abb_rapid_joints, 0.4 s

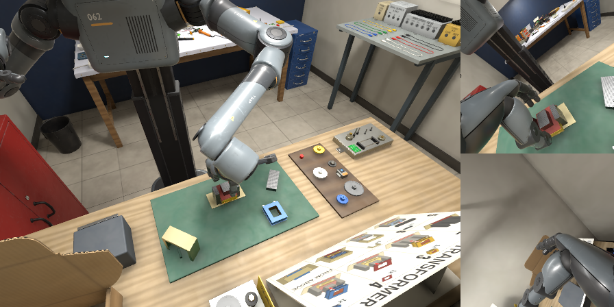R joints -6 52 23 144 -134 57 -62, 492 -186 413, 64 75 -13, 73 -66 -19, 96, tips 17 -13 122, 29 106 123, 6 107 125, -18 107 121. L joints 58 54 -64 85 109 -101 -121, 504 227 85, 0 0 -100, 96 30 0, 66, tips 17 -6 123, 27 -88 124, 6 -88 125, -13 -40 66. Torso joints 786. Base. Camera 934 179 637, -70 10 -71, 18 98 -3
T_ROB_R: MoveAbsJ [-5.6,51.7,23.0,143.8,-133.6,56.6,-62.1], vmax, fine, tool0;
T_ROB_R: g_MoveTo 96.0;
T_ROB_R: Set_thumb [16.8,-12.7,121.9];
T_ROB_R: Set_index [29.1,106.0,123.5];
T_ROB_R: Set_middle [5.6,107.0,124.6];
T_ROB_R: Set_ring [-18.0,106.8,121.1];
T_ROB_L: MoveAbsJ [58.3,53.6,-64.3,84.8,108.8,-101.0,-120.7], vmax, fine, tool0;
T_ROB_L: g_MoveTo 65.6;
T_ROB_L: Set_thumb [16.7,-5.8,123.1];
T_ROB_L: Set_index [27.3,-87.5,124.4];
T_ROB_L: Set_middle [5.6,-88.1,124.5];
T_ROB_L: Set_ring [-13.1,-40.5,66.4];
Set_torso [786.1];
Set_base [0.0,0.0,0.0];

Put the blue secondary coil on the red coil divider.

T_ROB_R: MoveAbsJ [-5.6,51.7,23.1,143.9,-133.6,56.6,-62.1], vmax, fine, tool0;
T_ROB_L: MoveAbsJ [55.7,57.0,-60.5,83.9,112.9,-95.5,-110.3], vmax, fine, tool0;
T_ROB_L: g_MoveTo 67.9;
T_ROB_L: Set_thumb [16.8,-4.3,123.0];
T_ROB_L: Set_index [27.7,-88.4,124.4];
T_ROB_L: Set_middle [5.6,-89.1,124.5];
T_ROB_L: Set_ring [-13.4,-40.1,66.0];
Set_base [-0.1,0.0,0.0];
